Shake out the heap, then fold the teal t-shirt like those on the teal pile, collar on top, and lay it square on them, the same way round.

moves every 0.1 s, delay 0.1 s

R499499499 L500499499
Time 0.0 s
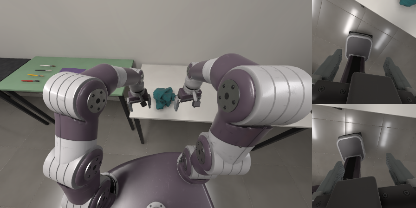C552 R543623342500600501597500524094e543533281 L481635349500600501597500523094e463544291

B502497498
B508490492
B515480484
R503501502 B522471477
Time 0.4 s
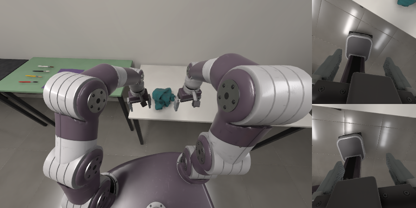C552 R543623343500600501597499524094e543533282 L482635350500600501597499523094e464545292

B528462470
B534455465
L501500501 B537450461
B538448459
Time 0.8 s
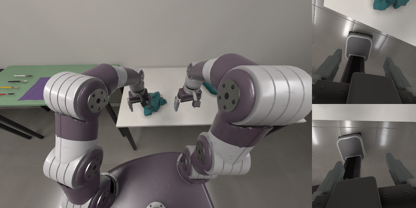C552 R543623342500600501597500524094e541533280 L482635350500600501597500523094e461545288

B538447458
B538448459
B535452463
B531458467
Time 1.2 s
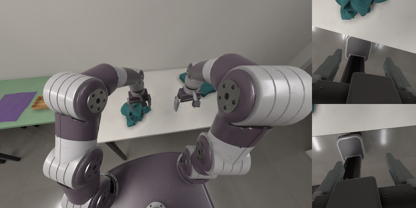C552 R543623342500600500597500524094e540533278 L481635349500600500597500523094e460544287

B526465472
B519475480
B512484487
hold
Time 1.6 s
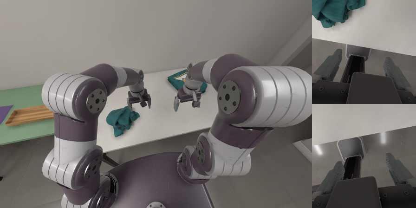C552 R542623341500600500597500524094e541533278 L481635349500600500597500523094e461544288

hold
hold
hold
hold
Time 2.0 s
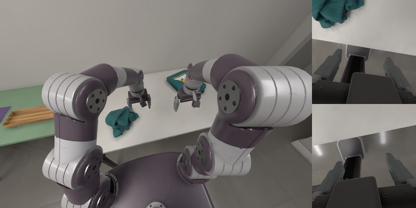C552 R543623342500600501597500524094e543533281 L481635350500600501597500523094e464544292

hold
L500499499
hold
hold
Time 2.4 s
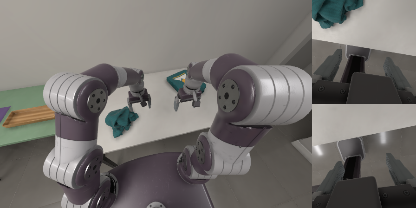C552 R543623342500600500597500524094e543533281 L481635349500600500597500523094e463545291

hold
R498500500 L498499499
R493501502501498500500 L491500499
R485503506501495501500 L481502498
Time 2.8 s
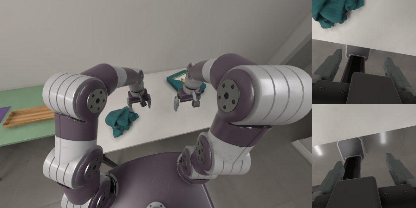C552 R542623342500600501597500524094e543533281 L481635349500600501597500523094e463544291

R474507510502491501500 L468505497
R466511514502488502500 L458506496
R463513515503487502500 L454508496
R463514516503487502500 L455510496
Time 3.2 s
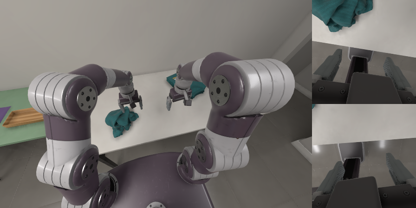C552 R531627348498600503593501537094e541534286 L467637349500600501597499523094e458544290

R463516516503486502500 L456512495
R462518517504485503500 L457513495
R462519516504485503500 L460514494
R463521516504485503500 L463515494
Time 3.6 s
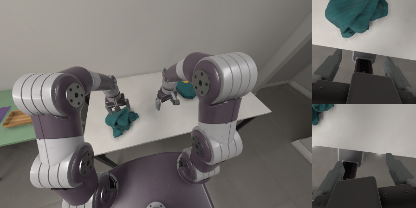C552 R516635355495600506583501555094e536537296 L448643347501600501597499523094e451544291

R463522516504484503500 L467517495
R464523516504484503500 L471518495
R466524515503485503500 L477518495
R466525515503485503500 L482519496500500500500
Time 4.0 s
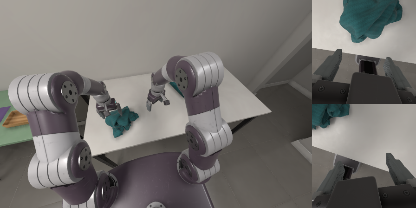C552 R500644362490599509569500573094e529542306 L435651345500600501597500523094e444546294

R467525514503485504500 L488521496
R468527514503485504500 L491522496
R469530513502486503500 L494524495500500501500
R470532513502486503500 L494526494
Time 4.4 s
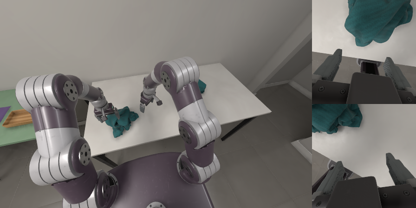C552 R486656368484598509552500586094e520551316 L430660344501600500597499523094e441550298

R472533512501486503500 L495527494
R473533511501486503500 L496529493
R474535511502487503500 L498530492
R475536511502487503500 L499531491
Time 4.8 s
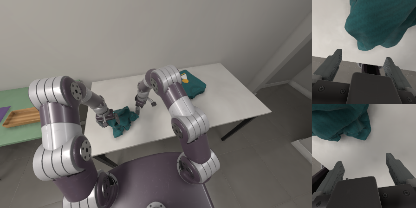C552 R474670373480598506533501594094e512563326 L428673341500600500597500523094e438556303

R477537510501487503500 L500532491
R479536509501488503500 L500531491
R483530507502490503500 L501526492
R489521505502493502500 L502518494
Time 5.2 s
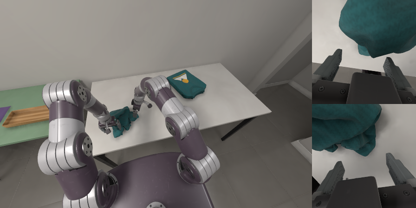C552 R464686377476597503516501599094e505579333 L427686338500600500597500523094e436565309

R495511502501496501500 L502510495
hold
hold
R501499500
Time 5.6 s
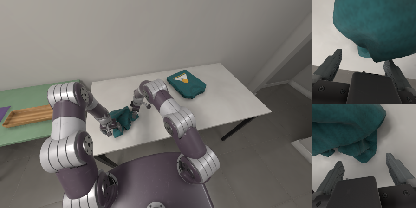C552 R462690378475597503511500599094e503586335 L428690337500600500597500523094e435568311

hold
hold
R501498499
L501498499
hold
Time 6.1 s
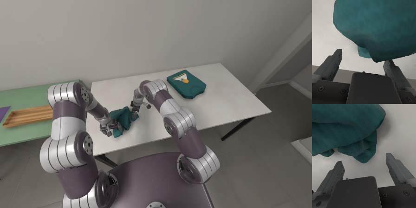C552 R462690378475597503511500599094e504586335 L428690337500600500597500523094e435568311

hold
hold
R499508500500498500500 L502507500
R496518501500496499500 L503517501
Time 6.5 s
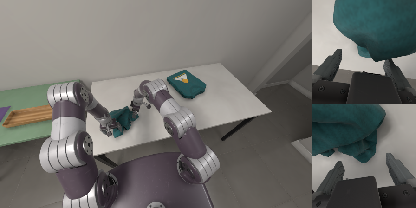C552 R462690379475597503511500599094e504586335 L428690337500600500597500523094e435568311

R493529502500493498500 L503529501
R491535502500492497500 L503535501
R492532502500493498500 L503531501500499500500
R494523501501495499500 L503523500
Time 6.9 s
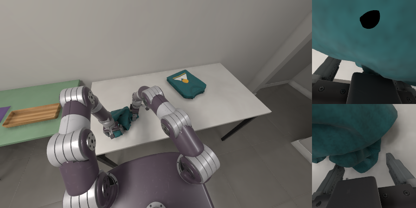C552 R459703379478598500501501600094e501598337 L429703337500600500597500524094e434578316

R498511500501497499500 L503511499
L502503499
L500503500
hold
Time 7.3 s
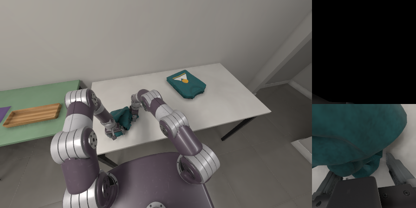C552 R458706381480598500497499600094e498604338 L429707338501600500597499524094e434583319

hold
R499505499 L500503500
R498507499 L500505500
R498509499499499501500 L500508500
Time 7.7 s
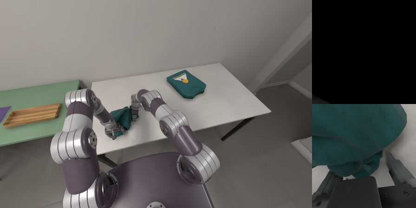C552 R457706381480598500498499600094e498605338 L429707339501600501597499524094e433583319

R500500500500500500500 L500500500499500500500
L499500500499500501500
hold
R500500499499499501500 L500500498
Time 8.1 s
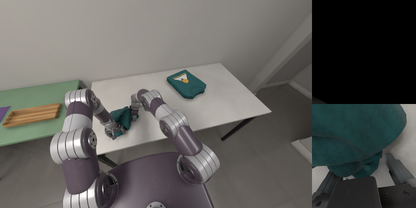C552 R458706380481598500498499600094e499604337 L430707338502600501597498524094e434583318

L500500498
hold
R500500499500500501466 L500500498499500501466
hold
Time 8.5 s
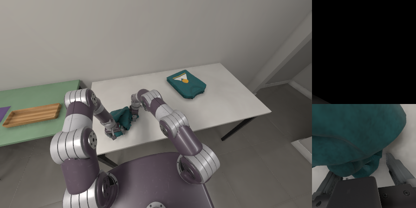C552 R458706381480598500497500600094e499604337 L429707338501600501597499524094e434583318

R500499498 L500499498
hold
hold
hold
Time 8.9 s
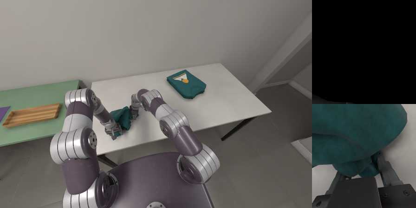C552 R458706380479598500497500600060e499604337 L430707338501600500597499524060e434582318

R501499499500500500490 L500499499499500501490
R501499499500500500490 L500500499499500501490
R501499499500500501490 L501500499500501500490
R501499500500500501490 L501500499500501500490
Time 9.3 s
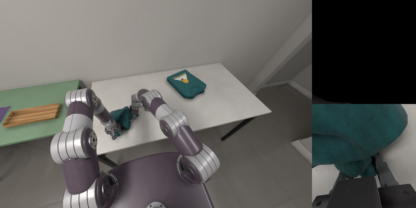C552 R458706380479598500497500600050e499604337 L429707338500600500597500524046e434582318

R501499500500500500490 L500500499500500500490
R500499499500500500490 L500500499500500500490
R500499499
L500500499500500501497
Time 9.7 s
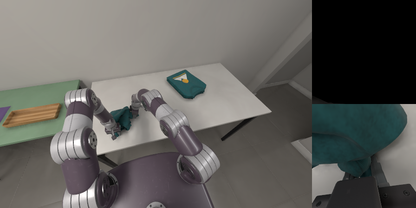C552 R458706380479598500497500600030e499604337 L430707338500600500597500524031e434582318

hold
hold
hold
R501499499500500500490 L500500499500500500490
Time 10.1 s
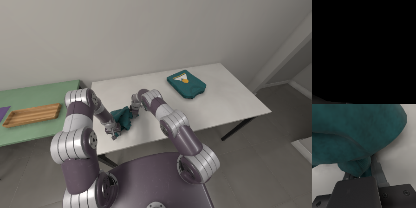C552 R458706380479598500497500600030e499604337 L429707338500600500597500524029e434582318

R501499499500500500490 L500500499500500500490
R501499499500500500490 L501500499499500500490
R500500499500500500490 L501500499499500500490
R500500499500500500492 L500500499500500500494
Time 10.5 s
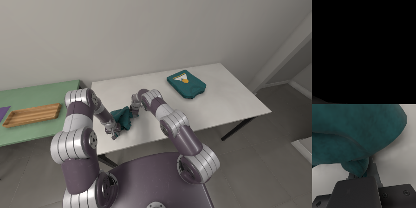C552 R458706380479598499497500600012e499604337 L430707338500600500597500524013e434582318

R501500499500500500494 L500500499500500500494
R501499499500500500495 L500500499500500500494
L501500499500500500494
L501500499500500500495
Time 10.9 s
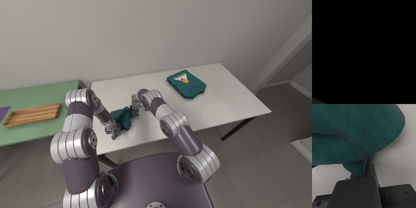C552 R458706380479598499497500600009e499604337 L429707338500600500597500523011e434582318

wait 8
R500500499
hold
R501500499
hold
hold
R501498499 L500498499
R502490499500502500500 L500490500501500501500
R503480499500505501500 L501479502503500501500
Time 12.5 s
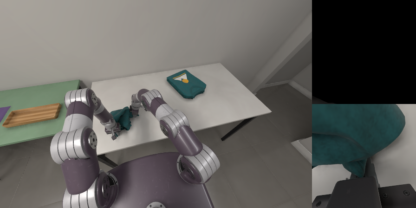C552 R458706380479598499497500600009e499603337 L430706338500600500597500523011e434582318

R504466500500509502500 L502466505504501501500
R506457500500511502500 L502457507505502501500
R508453500500512502500 L503453509506502502500
R509452501500513502500 L503452510506501502500
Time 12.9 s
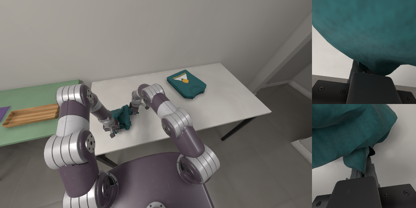C552 R459694380477597502509500600009e502591335 L430694340499600506598500522011e436571312

R509453502501513503500 L503453512507501501500
R509453504501513504500 L502454513508502501500
R511453504502513505500 L503454516509502502500
R512453505503512506500 L504454518509501502500
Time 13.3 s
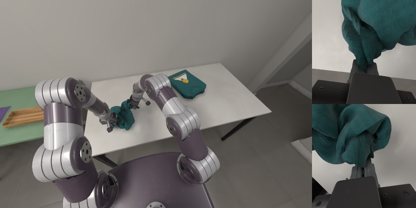C552 R463674381473596509527499596009e507575331 L431674345497599516598500520011e440557302

R513455506503511507500 L504456519509501502500
R515455507503512507500 L504456521509501502500
R516456506503512506500 L504456522510501502500
R515456506503512506500 L504456522510502502500
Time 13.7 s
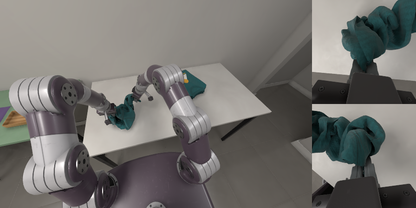C552 R468655384466592518544498590009e515561324 L432655353494595529598500519011e444547292

R515455507504512507500 L504455522510502502500
R515455507504512506500 L504456521509501501500
R515455507504512506500 L504455520509501501500
R514455506504512506500 L504455518510502502500
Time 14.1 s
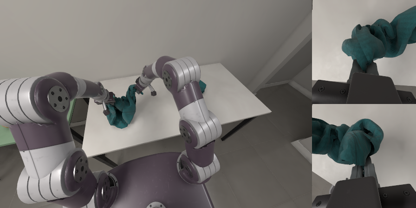C552 R475636387462588529559499581009e522550316 L433636363493590542599500517011e446542284

R513454506504512505500 L503454518509502502500
R513453506505513504500 L503453517508501501500
R513453506505513504500 L502453516508501501500
R513453506506513504500 L502453515509501501500
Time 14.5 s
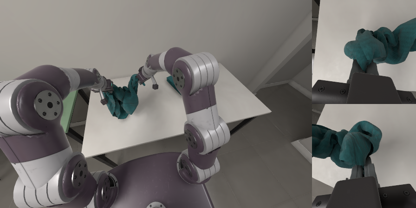C552 R480617390461582541572499569008e528543307 L435617371492584553599500515011e448538278

R513452507506513504500 L502452515508501501500
R513452506506513504500 L502453514508501501500
R513453506505513504500 L502453514508501501500
R513454506505512503500 L502454513508501501500
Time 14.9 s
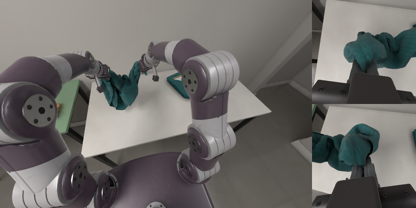C552 R486598393465576555584499555008e532538299 L435598377492578562599500513011e448536274

R510462504505510503500 L502462510506501501500
R507472503504508502500 L502472507505501501500
R504485501 L501485503
L500494501
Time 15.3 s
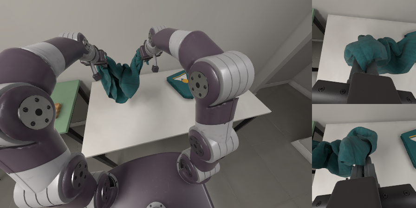C552 R490582395471571564591500542008e534536295 L436582382492572569599500512011e449535273

R501499499500501500500
hold
hold
hold
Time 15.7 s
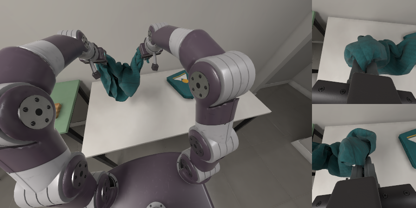C552 R490580395472571565591500540008e534536294 L436581382492571570599500512011e449535273

hold
L500499498
R500499499
hold
L501498498
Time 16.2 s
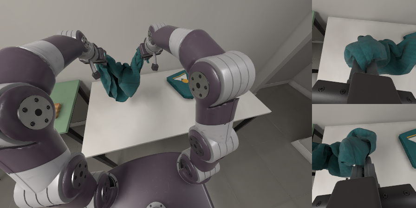C552 R490580395472571564591500540008e534536294 L436581382492571570599500512011e449535273

hold
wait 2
R500495499e500495500 L500496499e500495500
R500490499e500490500 L500490499e500490500
R501485498e500485500 L500485498e500485500
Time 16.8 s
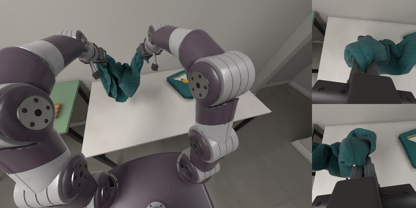C552 R490581395472571564591500540008e534536294 L436581382492571570599500512011e449535273

R501481498e500482500 L501480498e500482500
R501476499e500479500 L501476498e500479500
R500473499e500478501 L500472499e500478500
R500472499e500477500 L500472499e500477500
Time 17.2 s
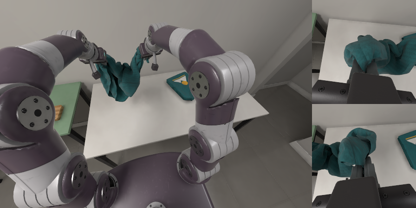C552 R490580395472571565591500540008e534536294 L436580382492571570599500512011e449535273

R500473499e500477500 L500474499e500477500
R501476499e500477500 L501476499e500477500
R501475499e500477500 L501475499e500477500
R501476498e500477500 L501476498e500477500
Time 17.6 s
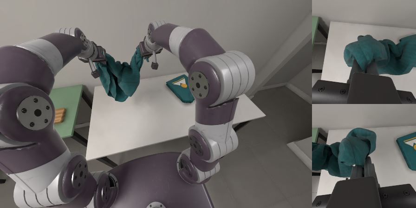C552 R490579395472571564591500540008e534536294 L436579382492571570599500512011e449535273

R500476498e500477500 L500476498e500477500
R500476499e500477500 L500477499e500477500
R500476499e500477501 L500477499e500477500
R501476499e500477500 L500476499e500477500
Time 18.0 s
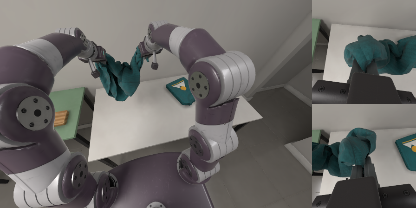C552 R490579395472571565591500540008e534536294 L436579382492571570599500512011e449535273

R501477498e500477500 L501476498e500477500
R501475498e500477500 L501475498e500477500
R500476498e500477500 L501477498e500477500
R500476499e500477501 L500476499e500477500
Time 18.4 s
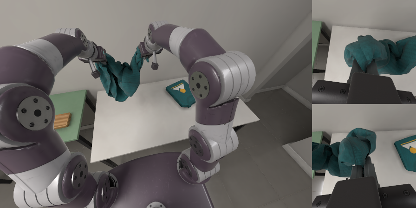C552 R490579395472571564591500540008e534536294 L436579382492571570599500512011e449535273

R500476499e500477501 L500476499e500477500
R501476499e500477500 L500476499e500477500
R501476499e500477500 L500476499e500477500
R501477498e500477500 L501477498e500477500
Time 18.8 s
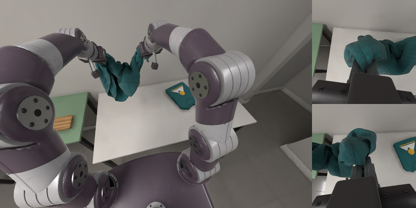C552 R490579395472571564591500540008e534536294 L436579382492571570599500512011e449535273

R501480498e500477500 L501480498e500477500
R501485498e500481501 L501485498e500481500
R500491499e500488501 L500490498e500488501
R500495499 L500495499
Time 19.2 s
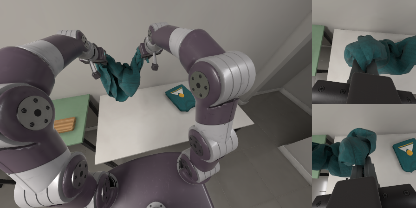C552 R490581395472571565591500540008e534536294 L436581382492571570599500512011e449535273

hold
hold
hold
hold
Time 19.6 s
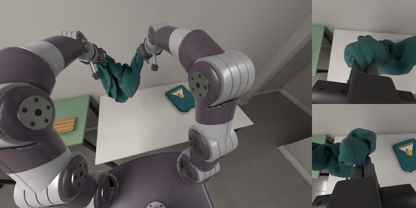C552 R490581395472571564591500540008e534536294 L436581382492571569599500512011e449535273

hold
hold
hold
hold
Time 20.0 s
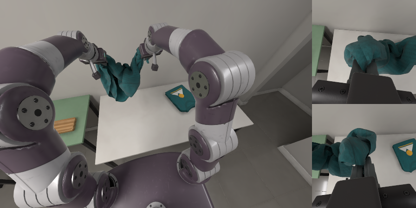C552 R490581395472571565591500540008e534536294 L436581382492571570599500512011e449535273

hold
hold
hold
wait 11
R516499502500504501500 L486498494501498501500
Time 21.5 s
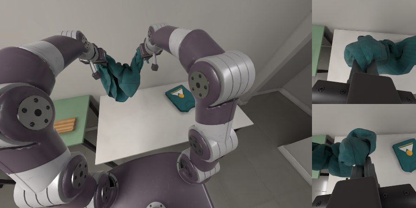C552 R490581395472571564591500540008e534536294 L436581382492571570599500512011e449535273

R530499505501507501500 L472498491501496501500
R537498506501509500500 L465497489501494500500
R535498505500509500500 L467497489501494500500
R523498503500506500500 L479498492
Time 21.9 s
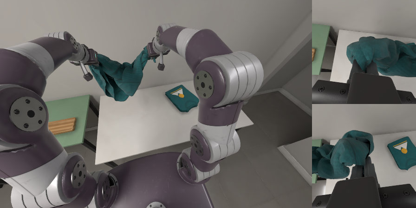C552 R502581398477570567595500532008e536535293 L425580379487570570598500518011e447535271

hold
L499499499
hold
hold
